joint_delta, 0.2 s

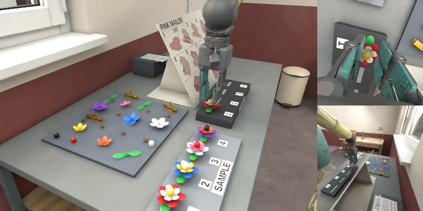R joints 141 37 40 131 -65 -57 0, 542 -144 88, 0 1 -100, 93 -36 0, 27. Torso joints 525. Base. Camera 594 529 404, 13 -87 -48, -99 -16 1

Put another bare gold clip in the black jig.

R501486507464529489524502 B500500500
